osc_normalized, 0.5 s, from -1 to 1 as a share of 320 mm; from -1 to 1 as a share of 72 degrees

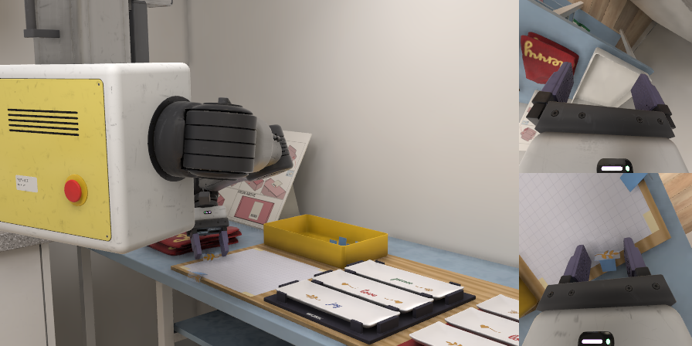R 457 98 32, -38 -45 -81, -76 65 0, 54. L 407 449 236, 0 0 -100, 0 100 0, 94. Base. Camera -752 -802 475, 83 53 -17, 53 -85 -1

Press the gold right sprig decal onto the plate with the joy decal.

[0.000, 0.000, 0.000, 0.000, 0.000, 0.000, 0.22, 0.000, 0.000, 0.000, 0.000, 0.000, 0.000, -1.00, 0.000, 0.000, 0.000]
